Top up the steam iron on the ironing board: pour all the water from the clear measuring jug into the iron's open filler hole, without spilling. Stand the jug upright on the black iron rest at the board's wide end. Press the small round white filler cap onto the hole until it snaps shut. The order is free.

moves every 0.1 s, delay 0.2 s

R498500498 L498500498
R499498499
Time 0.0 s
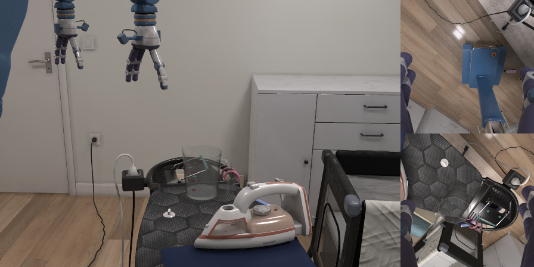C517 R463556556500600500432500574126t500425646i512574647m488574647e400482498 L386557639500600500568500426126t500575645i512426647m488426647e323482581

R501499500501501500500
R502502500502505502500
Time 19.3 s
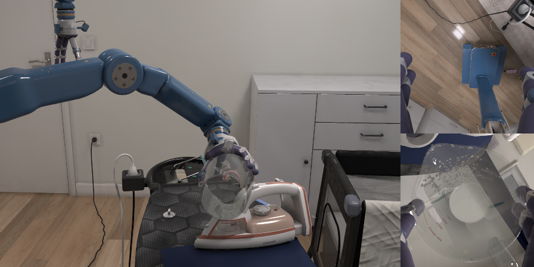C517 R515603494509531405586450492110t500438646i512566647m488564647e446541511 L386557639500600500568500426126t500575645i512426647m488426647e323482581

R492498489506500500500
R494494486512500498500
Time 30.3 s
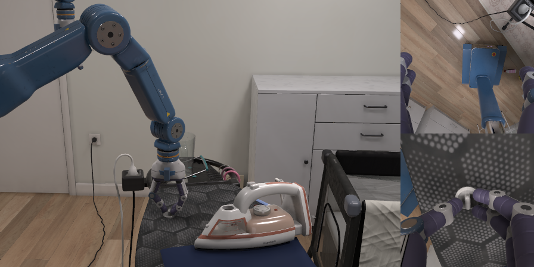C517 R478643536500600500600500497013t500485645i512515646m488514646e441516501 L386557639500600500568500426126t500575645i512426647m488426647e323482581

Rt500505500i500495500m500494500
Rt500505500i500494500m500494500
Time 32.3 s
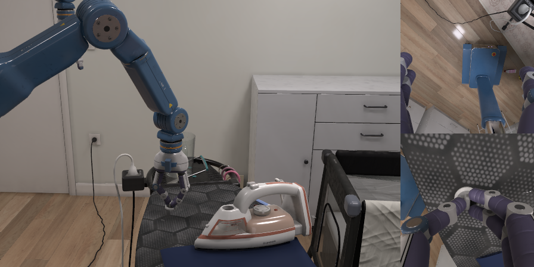C517 R481632532499600500597501476002t500490645i512510647m488508647e440510490 L386557639500600500568500426126t500575645i512426647m488426647e323482581

R526464466499527500500
R529469463499527500500
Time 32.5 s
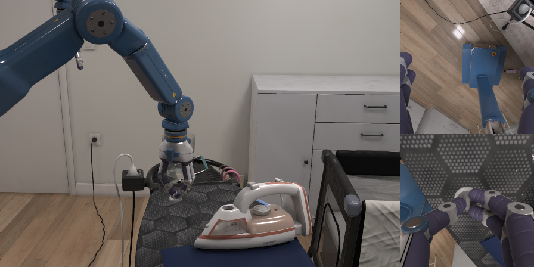C517 R486623527499600501591501458002t500490645i512510647m488508647e440507480 L386557639500600500568500426126t500575645i512426647m488426647e323482581

R531475460498527500500
R532480458498526500500
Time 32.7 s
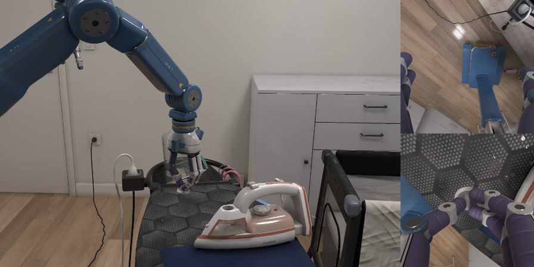C517 R490617522499600501583501445002t500490645i512510647m488508647e440507476 L386557639500600500568500426126t500575645i512426647m488426647e323482581

R532484458499525500500
R530488461499523500500
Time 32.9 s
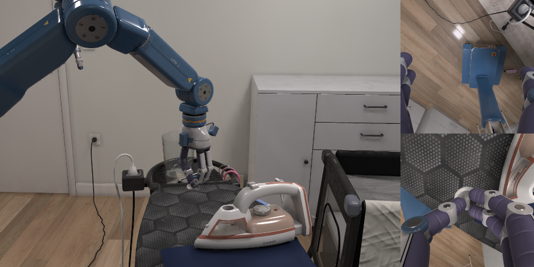C517 R497612515499600501571501429002t500490645i512510647m488508647e441509468 L386557639500600500568500426126t500575645i512426647m488426647e323482581

R525492466498519500500
R517495473498514499500
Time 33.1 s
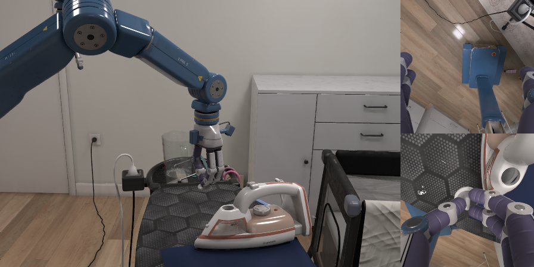C517 R505609507499600501557501418002t500490645i512510647m488508647e442512463 L386557639500600500568500426126t500575645i512426647m488426647e323482581

R508497483499508499500
R502498490499504500500
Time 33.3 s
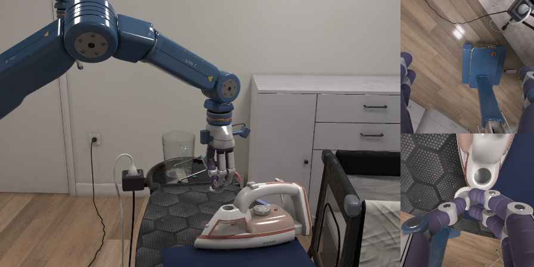C517 R511607500499600501544501410002t500490645i512510647m488508647e443515461 L386557639500600500568500426126t500575645i512426647m488426647e323482581

hold
hold
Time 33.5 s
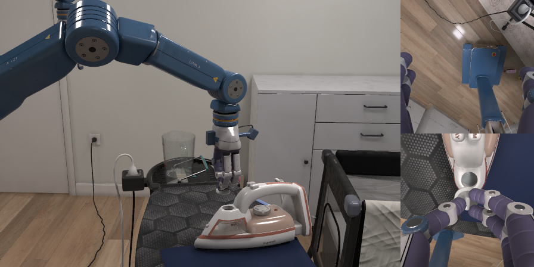C517 R514607497499600501538501407002t500490645i512510647m488508647e444516460 L386557639500600500568500426126t500575645i512426647m488426647e323482581

hold
hold
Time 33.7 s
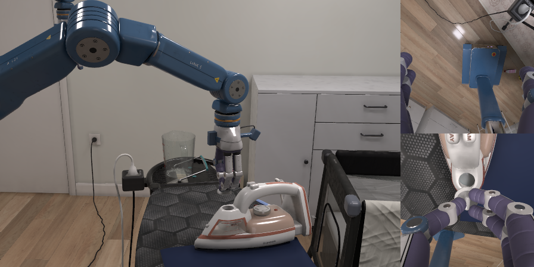C517 R514607497499600500537500407002t500490645i512510647m488508647e444516460 L386557639500600500568500426126t500575645i512426647m488426647e323482581

hold
hold
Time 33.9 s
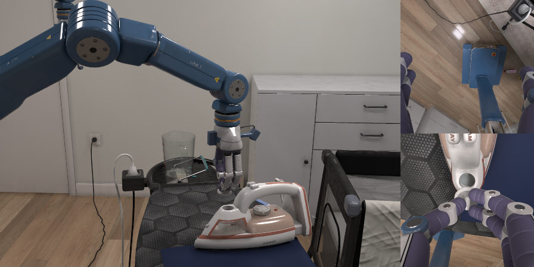C517 R515607497499600500538500407002t500490645i512510647m488508647e444516460 L386557639500600500568500426126t500575645i512426647m488426647e323482581

hold
hold
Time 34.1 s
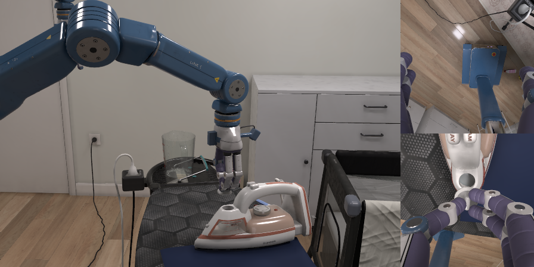C517 R515607497499600500538500407002t500490645i512510647m488508647e444516460 L386557639500600500568500426126t500575645i512426647m488426647e323482581

R497500496
R497502496
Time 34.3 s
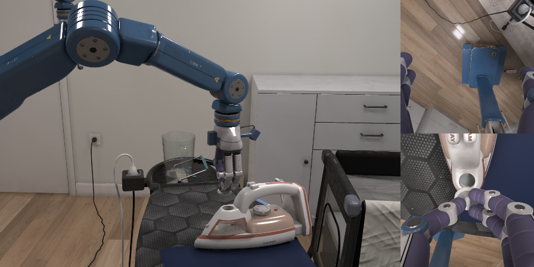C517 R515607497499600500538500407002t500490645i512510647m488508647e444516460 L386557639500600500568500426126t500575645i512426647m488426647e323482581

R499507496
R501513497
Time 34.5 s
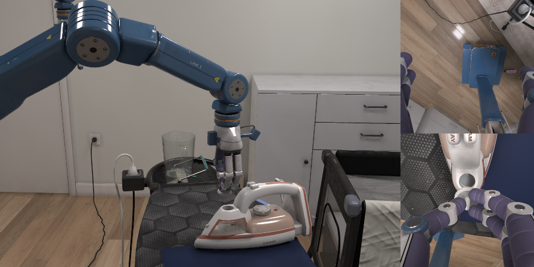C517 R515607497499600500538500407002t500490645i512510647m488508647e444516461 L386557639500600500568500426126t500575645i512426647m488426647e323482581

R501516498
R500515498
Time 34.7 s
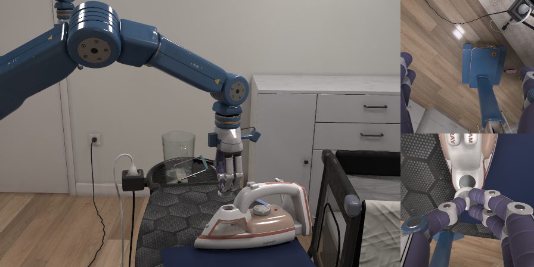C517 R515610497499600500537500407002t500490645i512510647m488508647e445518463 L386557639500600500568500426126t500575645i512426647m488426647e323482581

R499512496
R498508496
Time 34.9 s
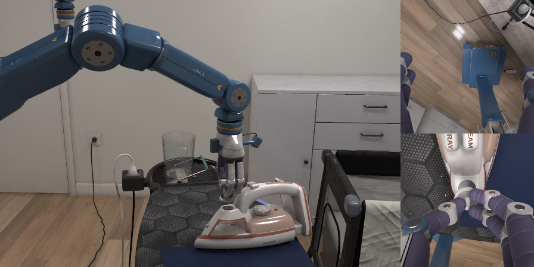C517 R516614498499600500538500407002t500490645i512510647m488508647e447520465 L386557639500600500568500426126t500575645i512426647m488426647e323482581

R497504495
R496500495
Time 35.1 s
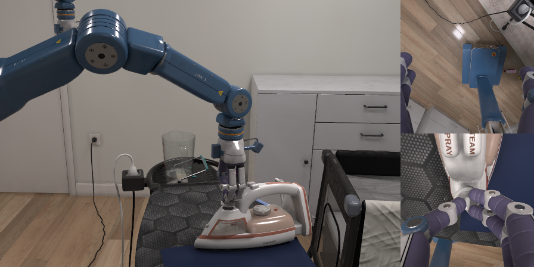C517 R517616498499600500538500407002t500490645i512510647m488508647e447521466 L386557639500600500568500426126t500575645i512426647m488426647e323482581

R496499495
hold
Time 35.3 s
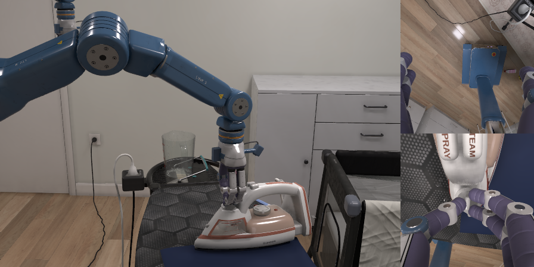C517 R517617498499600500538500407002t500490645i512510647m488508647e448521466 L386557639500600500568500426126t500575645i512426647m488426647e323482581

hold
R496499495
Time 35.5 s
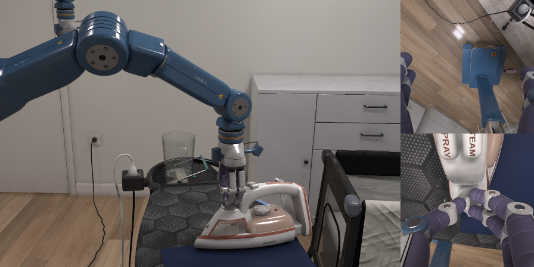C517 R517617498499600500538500407002t500490645i512510647m488508647e448521466 L386557639500600500568500426126t500575645i512426647m488426647e323482581

R496502495
R496504495
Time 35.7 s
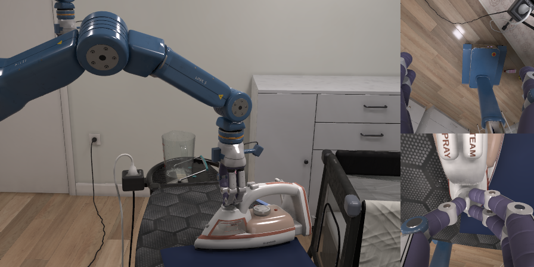C517 R517617498499600500538500407002t500490645i512510647m488508647e448521466 L386557639500600500568500426126t500575645i512426647m488426647e323482581

R497506495
R497507496
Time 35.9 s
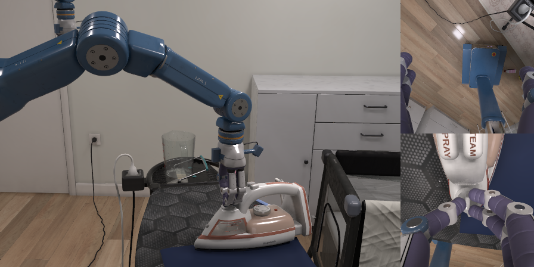C517 R517618498499600500538500407002t500490645i512510646m488508646e448521466 L386557639500600500568500426126t500575645i512426647m488426647e323482581

R497506496
R497508495
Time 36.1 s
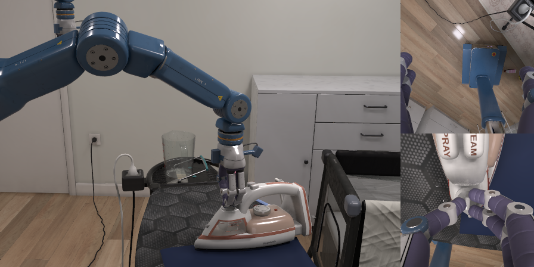C517 R517619498499600500538500407002t500490645i512510646m488508646e448522466 L386557639500600500568500426126t500575645i512426647m488426647e324482581

R498509495
R498510495
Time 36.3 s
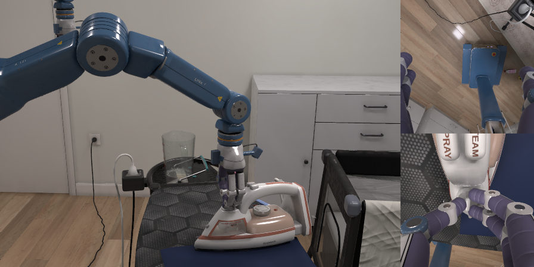C517 R517619498500600500538500407002t500490645i512510646m488508646e448522467 L386556639500600500568500426126t500575645i512426647m488426647e324482581

hold
hold
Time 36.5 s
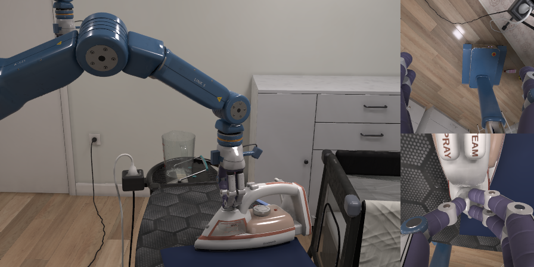C517 R517619498500600500538500407001t500490645i512509646m488508646e448522467 L385556639500600500568500426126t500575645i512426647m488426647e324482581

hold
hold
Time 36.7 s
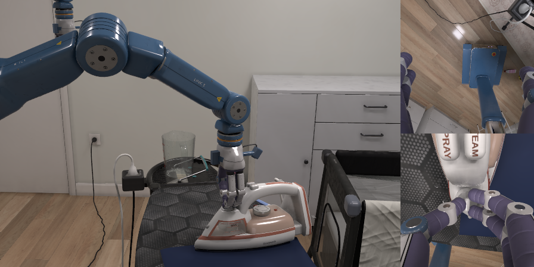C517 R517619498500600500538500407001t500490645i512509646m488508646e448522467 L385556639500600500568500426126t500575645i512426647m488426647e324482581

R499501496t500510496
R499504496t500505498i500496499m500497499
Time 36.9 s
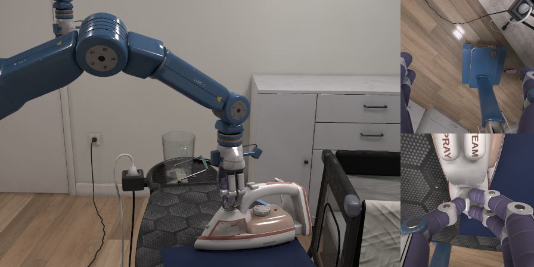C517 R517619498500600500538500407001t500490645i512509646m488508646e448522467 L385556639500600500568500426126t500575645i512426647m488426647e324482581

R497509495500501500500t500500499i500500499m500500499
R495506495t500498500i500503500m500502500
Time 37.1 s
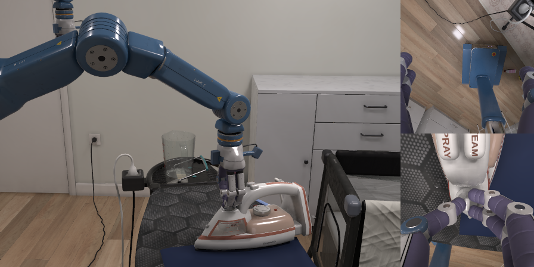C517 R517619498499600500538500407002t500490645i512509646m488508646e448522467 L386557639500600500568500426126t500575645i512426647m488426647e324482581

R495503495t500496500i500505501m500505501
R497500495t500492501i500509502m500510502
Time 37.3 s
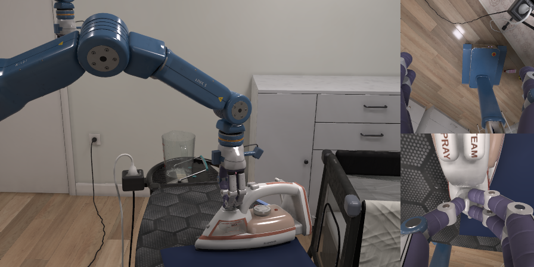C517 R517619498500600500537500407003t500489644i512509645m488508645e448522466 L386556639500600500568500426126t500575645i512426647m488426647e324482581

R496498495t500490501i500511502m500512502
R496497495t500494501i500512502m500513502
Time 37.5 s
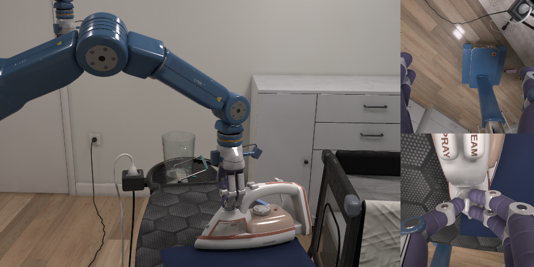C517 R517619498500600500537500407005t500487644i512510645m488509645e448522466 L386557639500600500568500426126t500575645i512426647m488426647e324482581

R495496494t500498501i500510502m500512502
R494492494t500501500i500508501
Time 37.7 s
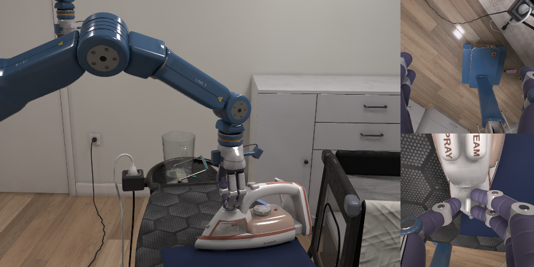C517 R517619498500600500537500407014t500482645i512514645m488513645e448521466 L386557639500600500568500426126t500575645i512426647m488426647e324482581

R492486494t500501500i500500501m500502501
R488475494499500500500i500496500m500496500
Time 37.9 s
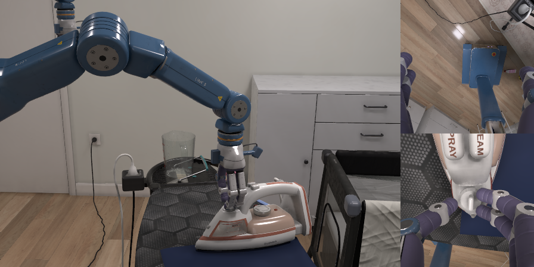C517 R516618498500600500537500407025t500480646i512522647m488522647e447521465 L386557639500600500568500426126t500575645i512426647m488426647e323482581

R484466494
R482463494i500497499
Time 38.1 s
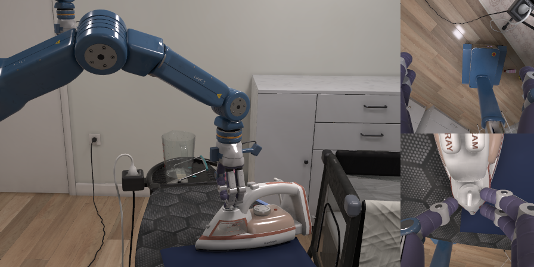C517 R515615498500600500538500407026t500480646i512523647m488523647e445518462 L386557639500600500568500426126t500575645i512426647m488426647e323482581

R483467493
R488477493500501501500
